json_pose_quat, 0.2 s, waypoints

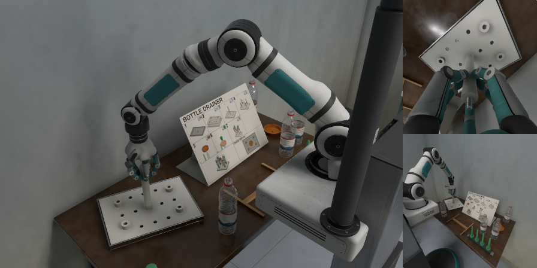R 591 276 178, -1 0 -100, 93 -38 -1, 20, tips 0 -18 146, 17 -5 146, 11 14 146, -11 15 146, -17 -6 146. Base. Camera -268 843 997, 59 -59 -54, -71 -70 -2
{"arm": {"position": [0.591, 0.276, 0.178], "rotation": [0.002, -0.830, -0.557, 0.004], "gripper": 0.020, "thumb": [0.000, -0.018, 0.146], "index": [0.017, -0.005, 0.146], "middle": [0.011, 0.014, 0.146], "ring": [-0.011, 0.015, 0.146], "little": [-0.017, -0.006, 0.146]}, "base": [0.000, 0.000, 0.000]}

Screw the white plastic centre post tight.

{"arm": {"position": [0.591, 0.275, 0.178], "rotation": [-0.002, -0.933, -0.360, 0.004], "gripper": 0.006, "thumb": [0.000, -0.005, 0.140], "index": [-0.001, 0.001, 0.136], "middle": [-0.002, 0.000, 0.136], "ring": [-0.001, 0.002, 0.137], "little": [0.001, -0.001, 0.136]}, "base": [0.000, 0.001, 0.000]}
